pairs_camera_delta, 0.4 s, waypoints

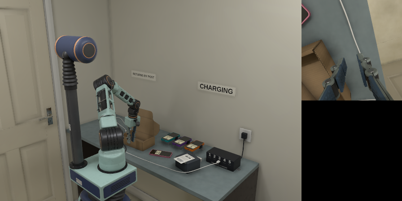R -141 278 1962, -10 92 38, -72 20 -67, 26. Base. Camera 938, -1 -96 -29

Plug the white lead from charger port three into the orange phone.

position x=-51 y=+20 z=+26 rotation rx=-0.6 ry=-4.0 rz=-1.7 | base forward=+0 left=+0 turn_left=+0.0
